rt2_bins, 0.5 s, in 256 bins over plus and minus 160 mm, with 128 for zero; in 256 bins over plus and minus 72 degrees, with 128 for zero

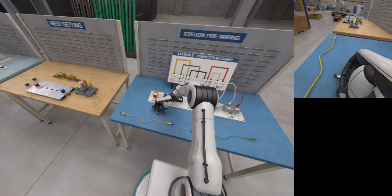R 588 229 -3, -47 8 -88, 17 99 0, 0, tips 25 49 154, 26 80 156, 9 62 104, -14 57 93, -30 56 83. Base. Camera 20 179 779, 67 19 -72, 27 -96 0

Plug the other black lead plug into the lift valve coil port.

0 128 128 156 128 128 128 255 128 129 129 128 127 128 128 127 123 128 127 123 128 129 124 128 128 128
